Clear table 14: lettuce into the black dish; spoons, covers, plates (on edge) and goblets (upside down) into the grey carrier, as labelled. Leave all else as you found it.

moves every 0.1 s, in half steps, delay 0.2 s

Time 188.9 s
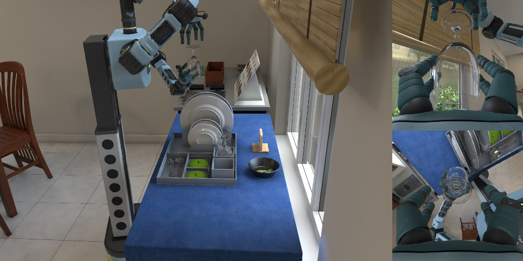C525 R492577682500600500442500419094t519445631i519555631m481555631r481444631e485535607 L492609682545429446423500436062t519537631i519459631m481460631r481538631e432616772

R496562498 Li502534492m502534492r502468492
R498560497 Li502534492m502534492r502468492
R498552497 Li502534492m502534492r502468492
R498538497 Li502534492m502534492r502468492
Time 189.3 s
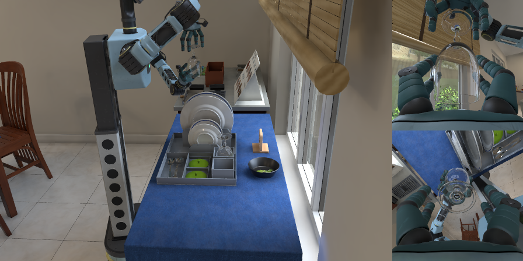C525 R492586682500600500443500418094t519445631i519555631m481555631r481444631e487538606 L492609682545429446423500436062t519537631i519459631m481460631r481538631e432616772

R498524497 Li502534492m502534492r502468492
R498512497 Li502534492m502534492r502468492
Li502534492m502534492r502468492
Li502534492m502534492r502468492
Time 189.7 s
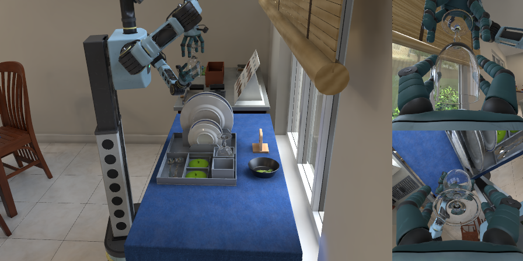C525 R492591682500600500443500418094t519445631i519555631m481555631r481444631e488539605 L492609682545429446423500436062t519537631i519459631m481460631r481538631e432616772

Li502534492m502534492r502468492
Li502534492m502534492r502468492
Li502534492m502534492r502468492
Rt500512500i500487500m500488500r500511500 Li502534492m502534492r502468492
Li502534492m502534492r502468492
Rt500511500i500488500m500488500r500511500 Li502534492m502534492r502468492
Rt500511500i500488500m500489500r500511500 Li502534492m502534492r502468492
